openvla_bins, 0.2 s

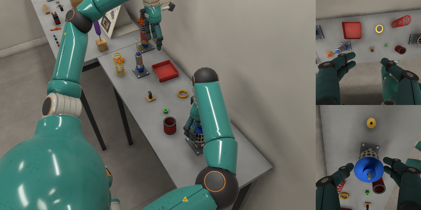R 150 84 891, 7 66 74, -75 53 -40, 69, tips 0 -43 145, 12 42 147, -12 43 146. L -10 -245 957, 7 66 75, 34 69 -64, 60, tips 0 39 146, 12 -38 147, -12 -38 147. Base. Camera 826, -7 -66 -75

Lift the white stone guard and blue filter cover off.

128 132 133 128 128 128 138 128 128 128 128 128 128 128 128 128 128 128 128 128 128 128 122 128 128 128 128 128 128 128 128 128 128 128 128
